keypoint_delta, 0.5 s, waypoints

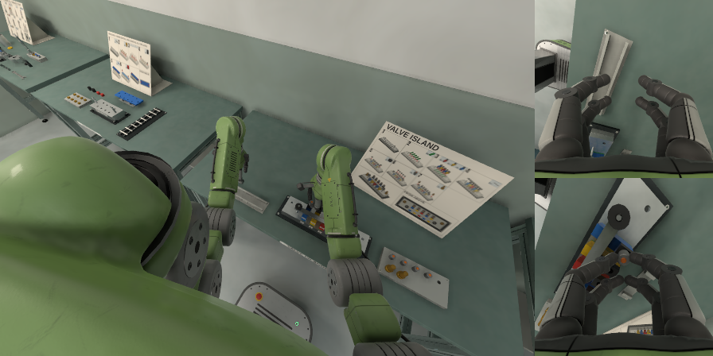R 189 677 360, 1 100 0, -15 0 99, 13, tips 19 -14 147, 18 15 147, -18 8 144, -18 -8 144. L -118 682 491, 0 100 0, 18 0 98, 38, tips 18 27 147, 18 -27 147, -18 -27 147, -18 27 147. Base. Camera 783, 0 82 57, 100 0 0

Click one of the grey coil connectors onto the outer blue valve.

R500504500498500513502500487t500529483i501460474m500469479r500531479 L500499500500501500500501500i500500500m500500500r500500500 B500500500
